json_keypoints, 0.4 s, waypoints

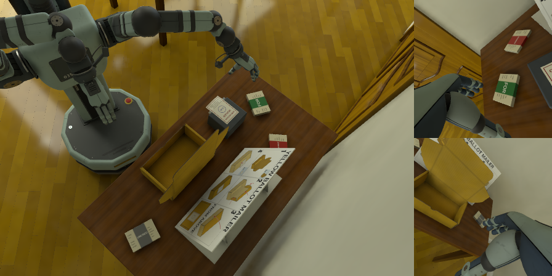R 405 30 301, 0 0 -100, 100 0 0, 81, tips 13 -10 103, 18 89 104, 3 90 105, -11 90 102. L 445 554 161, 0 0 -100, -71 -70 0, 81, tips 13 10 103, 18 -89 104, 3 -90 105, -11 -90 102. Base. Camera 945 8 1184, -30 26 -92, 51 86 7
{"right": {"points": [404.9, 30.1, 421.3, 354.5, 29.9, 301.3, 455.1, 29.9, 301.2], "thumb": [12.5, -10.3, 103.3], "index": [17.8, 89.0, 104.3], "middle": [3.3, 89.6, 105.3], "ring": [-10.6, 89.9, 102.2]}, "left": {"points": [445.1, 554.7, 281.2, 409.0, 518.8, 161.4, 480.5, 589.6, 160.9], "thumb": [12.6, 10.3, 103.3], "index": [17.7, -89.0, 104.3], "middle": [3.3, -89.5, 105.3], "ring": [-10.5, -90.1, 102.1]}, "base": [0.0, 0.0, 0.000]}

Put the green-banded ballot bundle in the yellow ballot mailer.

{"right": {"points": [405.0, 30.2, 421.0, 354.7, 30.1, 301.0, 455.3, 30.1, 300.9]}, "left": {"points": [512.0, 611.8, 211.4, 495.8, 564.3, 91.4, 529.4, 659.1, 91.5]}}
